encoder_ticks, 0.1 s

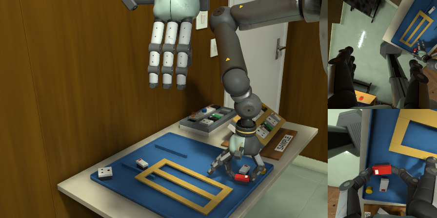R joints 80 20 -125 121 -61 -28 -167, 301 -103 38, 1 -2 -100, 100 -9 1, 39, tips 0 -30 145, 23 97 134, 0 26 146, -23 97 134. L joints -26 136 50 124 -74 40 -110, 418 247 457, 0 0 -100, 0 -100 0, 126, tips 0 76 145, 23 -74 147, 0 -74 147, -23 -74 147. Torso joints 892. Base. Camera 279 813 598, 27 -90 -35, -96 -28 -2
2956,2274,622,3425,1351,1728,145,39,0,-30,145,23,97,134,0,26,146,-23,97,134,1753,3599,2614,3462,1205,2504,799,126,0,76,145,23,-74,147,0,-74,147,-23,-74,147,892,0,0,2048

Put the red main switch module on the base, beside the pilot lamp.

2982,2290,636,3456,1330,1747,179,24,0,-11,139,23,90,139,0,-2,135,-23,90,139,1753,3599,2614,3462,1205,2504,799,126,0,76,145,23,-74,147,0,-74,147,-23,-74,147,892,0,0,2048
